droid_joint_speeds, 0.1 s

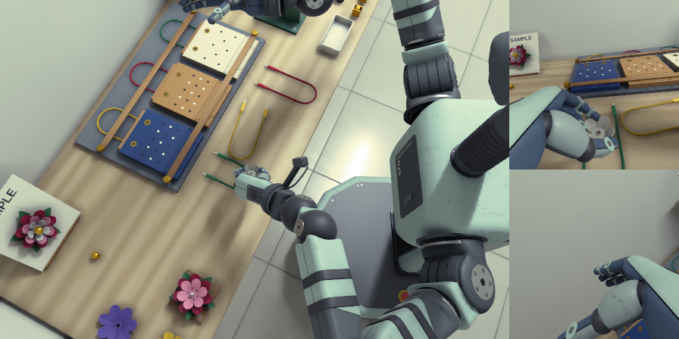R joints 152 55 72 116 59 25 74, 549 -213 361, 79 61 9, 60 -73 -32, 81, tips 13 -10 103, 18 89 104, 3 90 105, -11 90 102. L joints 120 35 76 127 45 19 14, 452 -25 67, -2 -65 -76, -100 3 0, 17, tips 14 -19 105, 13 -60 106, 5 -36 59, -8 -34 52. Torso joints 535. Base. Camera 434 296 945, 1 -35 -94, -100 -3 0

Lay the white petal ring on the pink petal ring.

[0.00, 0.00, 0.00, 0.00, 0.00, 0.00, 0.00, 0.00, 0.000, 0.000, 0.000, 0.000, 0.000, 0.000, 0.000, 0.000, 0.000, 0.000, 0.000, 0.000, 0.12, 0.57, -0.18, -0.06, 0.02, -0.14, -0.33, 0.97, -0.014, -0.001, -0.007, 0.000, 0.000, 0.000, 0.000, 0.000, 0.000, 0.000, 0.000, 0.000, 0.000, 0.000, 0.000, 0.00]
